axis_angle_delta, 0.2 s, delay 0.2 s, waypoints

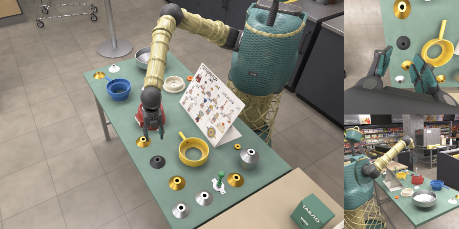R 912 -278 234, 0 0 -100, -64 77 0, 54. Base. Camera 1599 177 1192, -62 -33 -71, -47 89 0

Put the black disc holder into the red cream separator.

position: 0.0 0.0 -5.4; rotation: 0.01 0.01 -1.00 2.0
base: 0.0 0.0 -0.1
